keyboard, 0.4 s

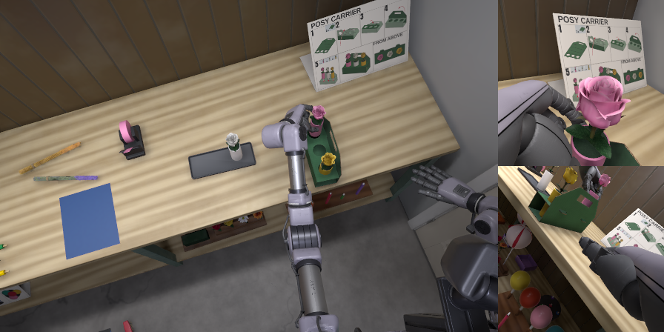R 527 1289 342, -19 97 18, -69 -26 67, 28, tips 56 104 74, 30 140 101, 5 153 102, -20 144 98, -44 120 89. L 137 1196 589, 67 74 3, 6 -2 -100, 23, tips 15 -20 124, 23 -71 126, 5 -45 63, -12 -43 56, -28 -40 51. Base. Camera 2144, -7 94 34, 100 8 0

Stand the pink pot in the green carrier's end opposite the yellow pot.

L> a1 f28 x15
